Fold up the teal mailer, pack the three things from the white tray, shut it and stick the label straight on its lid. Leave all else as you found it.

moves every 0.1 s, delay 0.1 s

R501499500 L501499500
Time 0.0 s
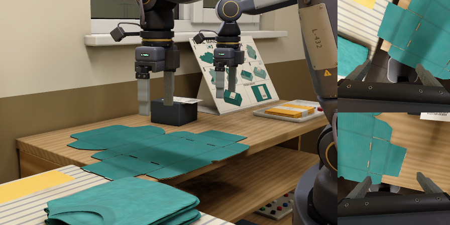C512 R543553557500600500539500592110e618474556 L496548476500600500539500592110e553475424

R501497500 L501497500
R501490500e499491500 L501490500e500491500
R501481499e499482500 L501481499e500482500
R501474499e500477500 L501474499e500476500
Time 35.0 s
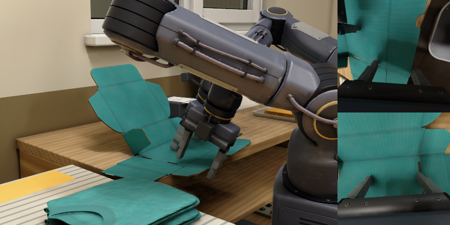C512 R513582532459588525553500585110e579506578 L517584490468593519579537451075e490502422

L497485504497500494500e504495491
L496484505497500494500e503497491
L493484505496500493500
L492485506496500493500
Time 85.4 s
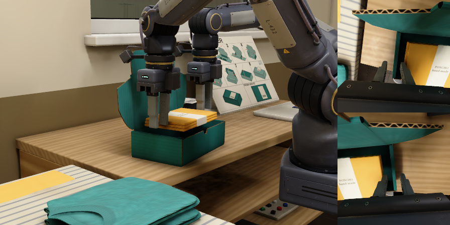C512 R526563545501600501554499584030e584496595 L496563497499600499553502585031e532473434

R495529499e493516503 L500529506
R498532498e493518504 L503532504
R499527497e494515503 L503528504
R500520496e495512502 L503521504
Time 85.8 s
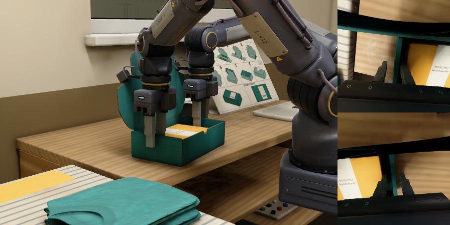C512 R524575546501600501554499584030e581501596 L494575498499600499553502585031e525479435

R500514497e497508501 L503513503
R502506500e501503503 L502506500
R503501503e504501505 L500501497
R503499503 L500499497
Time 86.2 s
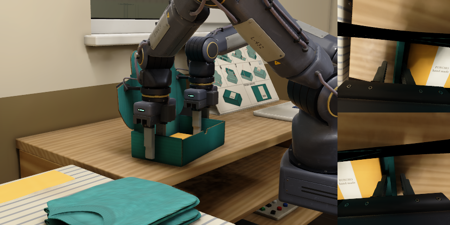C512 R525580546501600500553499585031e581504597 L494580498499600499553501585032e521483435

R502499502 L500499498
hold
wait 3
R502500501 L502499501
R502500502
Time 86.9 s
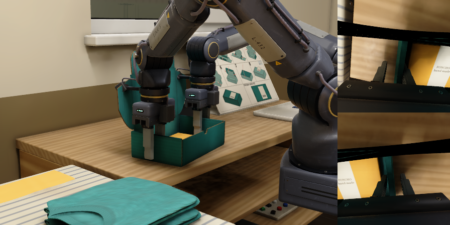C512 R525580546500600500553500585032e582504598 L494580497500600500553500585032e522483434

L502499501
hold
hold
R501494500 L501494500
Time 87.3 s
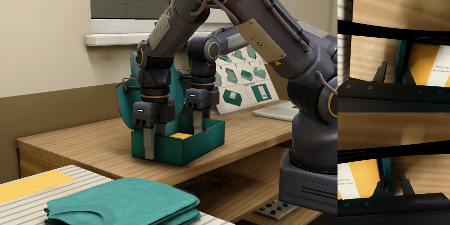C512 R525580547500600500553500585032e582504598 L494580497500600500553500585032e522483435

R502486500 L501486500
R502470500 L501470500500500500500
R502458501e508483498 L500457498501500499468
R506456504e511482500 L494453487505500497500
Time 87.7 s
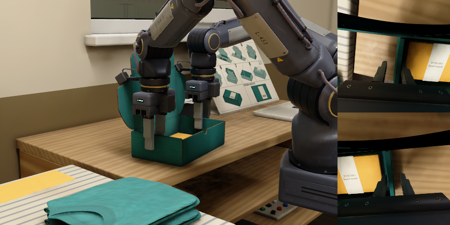C512 R525572547500600500553500585032e583501598 L494572497500600500553500585032e525480434

R512464510500500500540e517484506 L487459473509500494500
R526475527500500500540e532485519 L479475458512500492500
R539484544500500500540e548486531 L476491453512500493500
R546491554500500500540e558487534 L484501467508500496500
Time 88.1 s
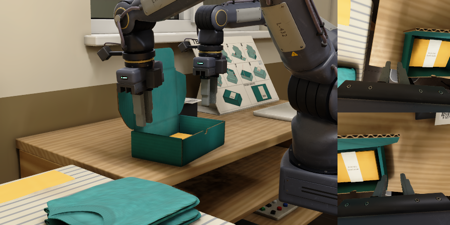C512 R532558554500600500553500585033e591494601 L487558485508599513553484584008e536475428

R547494554500500500540e561489529 L495501487
R548496554500500499535e563491523 L500500499500500500500
R548497554e565492517
R548498554e566493511
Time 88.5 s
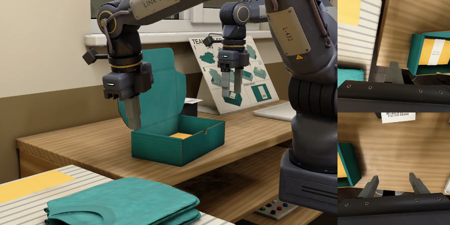C512 R552556576500600500553500585081e617489613 L484559479511598518552479583000e537477423

R547499554500501500500e565495505
R547500554e563496500
R547500553501502500500e558497495
R548501554e555499492
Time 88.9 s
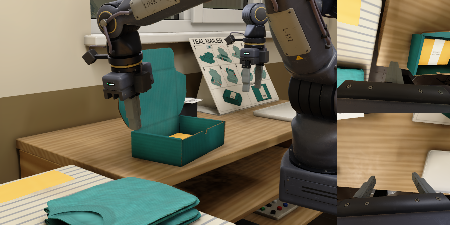C512 R571556598499600499554501584089e644487615 L484559479511598518552479583000e537478423

R547502554500502499500e549501490
R546503553500502499500e543503489
R548504554e540506489
R548505554501502500500e535508491
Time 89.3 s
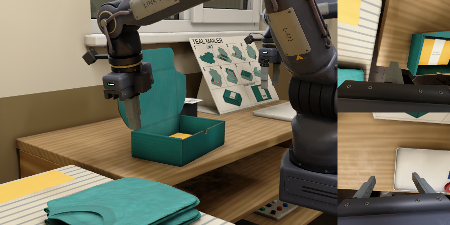C512 R590557620500600500556500583089e665487611 L484559479511598518552479583000e536477423

R547506553e530511493
R546508553500502500500e524513496
R546510552500502500500e520515498
R545511552e516516501
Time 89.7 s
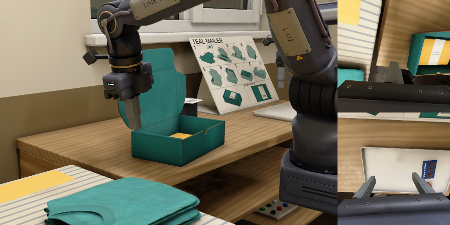C512 R609560642499600499558501581089e678491608 L484559479511598518552479583000e536478423

R546515552501502499500e513520505
R541524547e509523508
R536531541e507526510
R521522524
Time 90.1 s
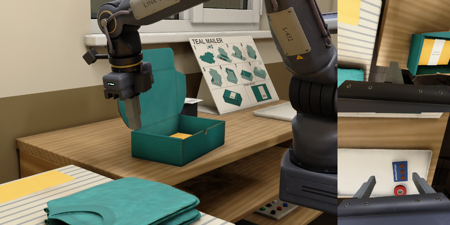C512 R628568663500600500560500580089e684499609 L484559479511598518552479583000e536477423

R507508509
R500500500
hold
hold
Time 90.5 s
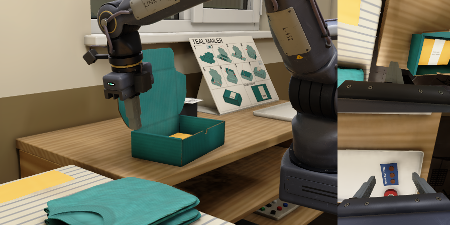C512 R632572667500600500560500580089e685504611 L484559479511598518552479583000e536477423

hold
R498499499 L500499499
R498499498
L500500499
hold
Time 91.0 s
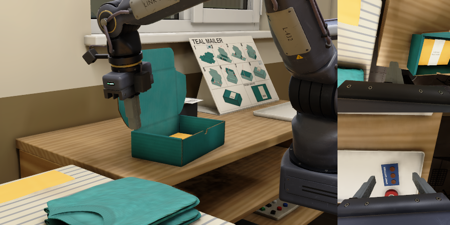C512 R631572667500600500560500580089e685504611 L484559479511598517552480583000e536477423

hold
hold
R502505491500500500475
R503511484
R503518487
